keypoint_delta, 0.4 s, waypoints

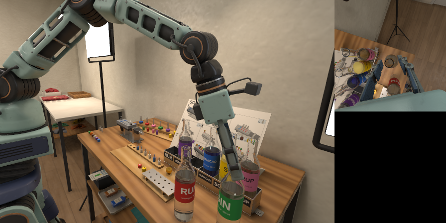R 163 215 356, 34 94 -9, -27 1 -96, 53. Base. Camera 422, 0 24 97, 100 -1 0

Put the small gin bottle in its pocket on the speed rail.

R500500500489500461511499541 B500501500
